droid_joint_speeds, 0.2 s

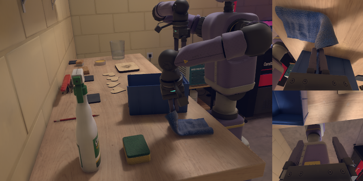R joints 115 36 -80 134 -62 94 -79, 219 -62 213, 0 0 -100, 0 -100 0, 68. L joints 108 57 -117 94 111 -77 111, 352 221 81, -17 -18 -97, 97 -19 -14, 5. Torso joints 386. Camera 598 838 408, -18 -91 -37, -98 21 -5

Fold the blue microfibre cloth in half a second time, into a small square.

[-0.01, 0.00, 0.00, -0.01, -0.01, 0.00, -0.01, 0.00, 0.25, 0.50, 0.02, 0.67, -0.18, -0.06, 0.23, 0.91, 0.000]
